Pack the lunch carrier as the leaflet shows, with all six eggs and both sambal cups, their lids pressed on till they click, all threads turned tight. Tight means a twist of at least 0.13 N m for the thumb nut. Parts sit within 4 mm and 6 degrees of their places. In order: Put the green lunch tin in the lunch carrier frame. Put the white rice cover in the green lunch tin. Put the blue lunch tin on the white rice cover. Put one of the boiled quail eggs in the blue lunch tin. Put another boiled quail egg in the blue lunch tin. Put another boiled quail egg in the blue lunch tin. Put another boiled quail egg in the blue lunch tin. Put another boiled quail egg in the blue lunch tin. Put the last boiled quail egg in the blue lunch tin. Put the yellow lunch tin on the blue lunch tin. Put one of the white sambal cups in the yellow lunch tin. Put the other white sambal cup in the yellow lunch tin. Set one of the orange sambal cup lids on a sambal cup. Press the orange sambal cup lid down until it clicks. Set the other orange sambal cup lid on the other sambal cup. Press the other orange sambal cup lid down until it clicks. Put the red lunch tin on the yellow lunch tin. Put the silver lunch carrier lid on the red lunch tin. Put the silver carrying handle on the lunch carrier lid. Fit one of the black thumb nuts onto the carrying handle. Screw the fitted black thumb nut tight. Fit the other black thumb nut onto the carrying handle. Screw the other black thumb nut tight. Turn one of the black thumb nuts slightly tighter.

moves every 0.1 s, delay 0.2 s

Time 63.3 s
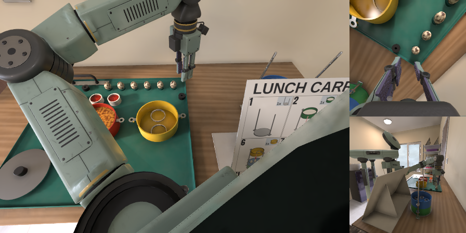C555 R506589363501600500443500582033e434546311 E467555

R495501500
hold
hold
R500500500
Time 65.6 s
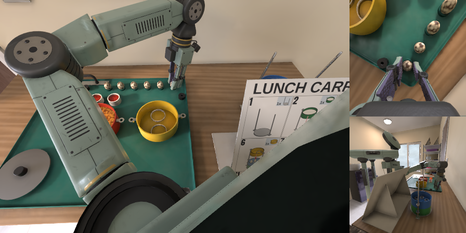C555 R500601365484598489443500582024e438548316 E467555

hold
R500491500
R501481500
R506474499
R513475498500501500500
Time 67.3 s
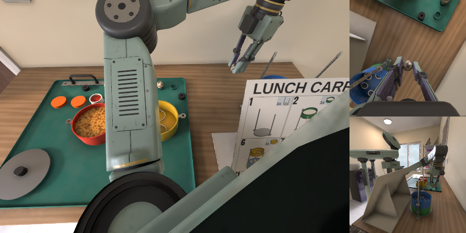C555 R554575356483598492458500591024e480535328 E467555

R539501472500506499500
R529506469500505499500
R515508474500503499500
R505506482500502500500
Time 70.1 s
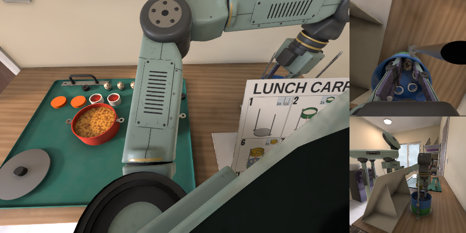C555 R575587339482598494469500595028e497538331 E467555

R500471509499502499500
R500483521499506498500
R499493530499508498505
R498499533500508498500
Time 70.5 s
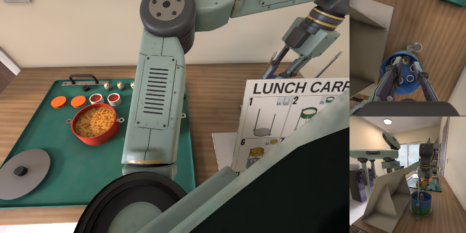C555 R575576340482598494470500595028e499534329 E467555

R490502526500508498500
R477504516500509498500
R463507510500510497500
R452509506499511497500
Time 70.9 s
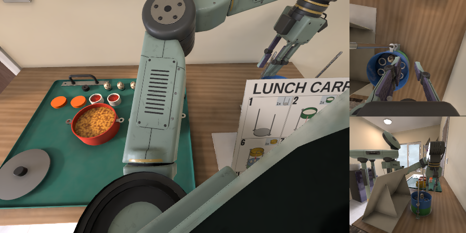C555 R572575353485599495482503598033e499536329 E467555

R448509505499512497500
R446509505499513497500
R447509505499513497500
R445510505499513497500
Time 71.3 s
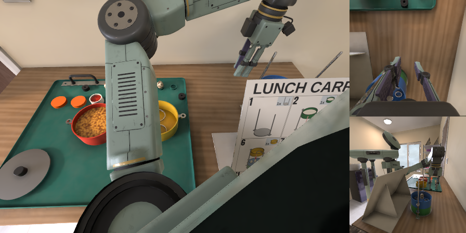C555 R555578356488599496497503600033e479538330 E467555

R447509505499513498500e450509484
R447509505500513498500e453503479
R448509505500513498500e455507478
R446509505500512497500e456512477
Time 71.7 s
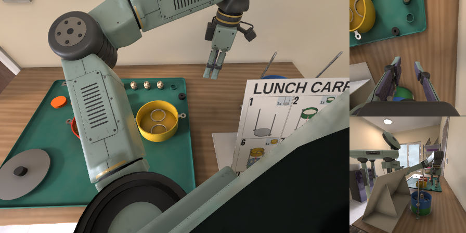C555 R529582358493600498519504598033e456543325 E467555

R447509506500512497500e459505472
R446510506500513498500e462504470
R449509505500513498500e468510474
R453509504500512498500e472506473
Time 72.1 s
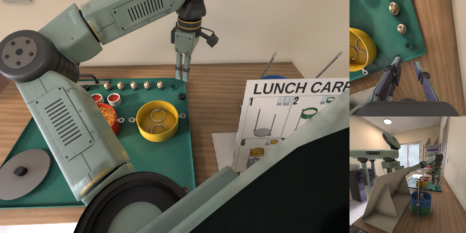C555 R509586360497600499535502594033e437546314 E467555

R463506503500509499500e480497476
R475503502500506500500e488496484
R486502502500503500500
R495502501500501500500
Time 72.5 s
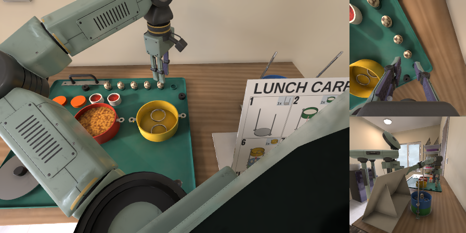C555 R489589362500600500551500586033e425548303 E467555

hold
R500500500
hold
hold
hold
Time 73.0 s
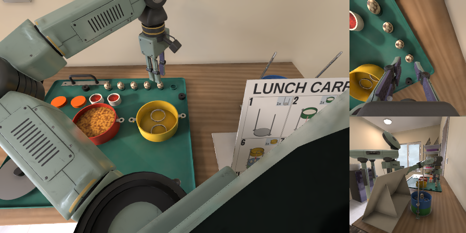C555 R486590362500600500553500585033e423548301 E467555

hold
R501507501
R501515503
R501523503
R501524503
R501519501
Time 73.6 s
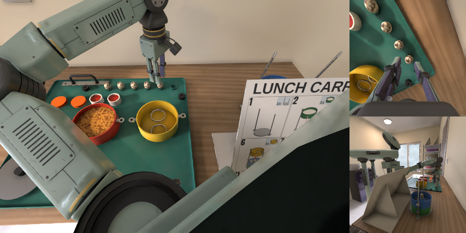C555 R486593363500600500553500585033e423550302 E467555

R501512500
R500505500
R499502500
hold
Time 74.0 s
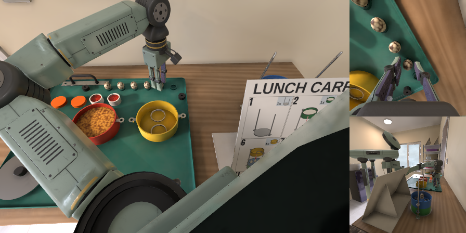C555 R487601364500600500553500585033e422554302 E467555

R500500500500500500489
hold
hold
hold
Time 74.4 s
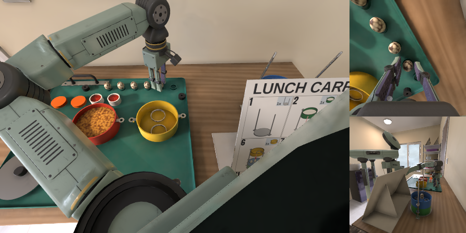C555 R487602364500600500553500585032e422554302 E467555

hold
hold
R500491500
R501482500
R504476501
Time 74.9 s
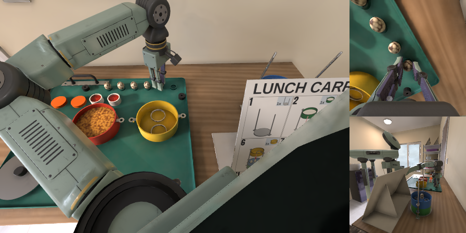C555 R487602364500600500553500585024e422554302 E467555

R510476501
R524476503500501500500
R539477505500503500500
R548479506500503500500
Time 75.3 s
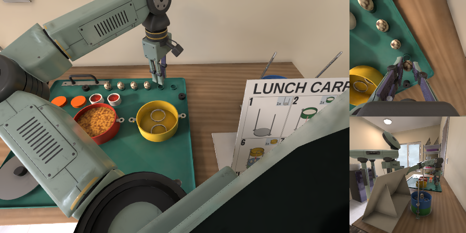C555 R488593364500600500553500585024e424549303 E467555

R551481506500503500500
R550484505
R553485504500502500500
R552486502500503500500
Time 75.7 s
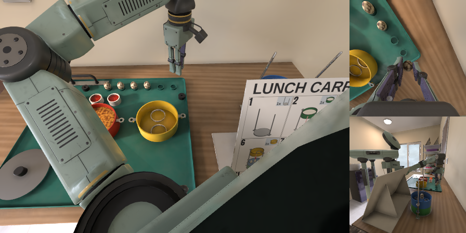C555 R507584366500600500556500583024e437543313 E467555

R552486498501503499500
R551487494501503499500
R552487490500503499500
R550489487500503500500
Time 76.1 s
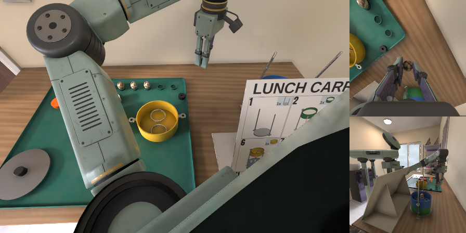C555 R529578367500600500559501581024e454538322 E467555

R550490483
R550491479501503500500
R548493477500503499500
R548495475500503499500
